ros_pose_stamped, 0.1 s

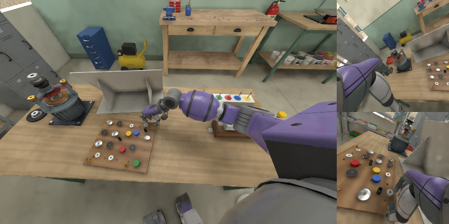R 476 -72 38, -12 12 -99, 72 69 0, 17, tips 17 24 106, 17 70 107, 6 43 74, -10 40 66. L 339 382 429, 0 0 -100, -100 0 0, 96, tips 15 12 123, 21 -106 124, 4 -106 125, -12 -107 122. Base. Head -24 53. Camera 146 -30 566, 55 -25 -80, -41 -91 0
right_pose: {position: {x: 0.4759, y: -0.0718, z: 0.0379}, orientation: {x: -0.391, y: -0.916, z: -0.033, w: 0.078}}
right_gripper: {position: 0.0174}
right_thumb: {thumb_x: 0.0172, thumb_y: 0.0243, thumb_z: 0.1060}
right_index: {index_x: 0.0169, index_y: 0.0701, index_z: 0.1074}
right_middle: {middle_x: 0.0060, middle_y: 0.0435, middle_z: 0.0741}
right_ring: {ring_x: -0.0101, ring_y: 0.0403, ring_z: 0.0662}
left_pose: {position: {x: 0.3388, y: 0.3824, z: 0.4294}, orientation: {x: 0.707, y: -0.707, z: 0.001, w: 0.000}}
left_gripper: {position: 0.0960}
left_thumb: {thumb_x: 0.0151, thumb_y: 0.0120, thumb_z: 0.1231}
left_index: {index_x: 0.0211, index_y: -0.1057, index_z: 0.1242}
left_middle: {middle_x: 0.0040, middle_y: -0.1062, middle_z: 0.1253}
left_ring: {ring_x: -0.0125, ring_y: -0.1069, ring_z: 0.1215}
base: {forward: 0.0000, left: 0.0000, turn_left: 0.000}
head: {pan: -0.420, tilt: 0.926}

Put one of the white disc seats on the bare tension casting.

right_pose: {position: {x: 0.4772, y: -0.0702, z: 0.0393}, orientation: {x: -0.392, y: -0.916, z: -0.034, w: 0.077}}
right_gripper: {position: 0.0176}
right_thumb: {thumb_x: 0.0170, thumb_y: 0.0242, thumb_z: 0.1059}
right_middle: {middle_x: 0.0059, middle_y: 0.0437, middle_z: 0.0738}
right_ring: {ring_x: -0.0101, ring_y: 0.0403, ring_z: 0.0658}
left_pose: {position: {x: 0.3389, y: 0.3825, z: 0.4294}, orientation: {x: 0.707, y: -0.707, z: 0.001, w: 0.000}}
base: {forward: 0.0000, left: 0.0002, turn_left: 0.000}
head: {pan: -0.423, tilt: 0.926}
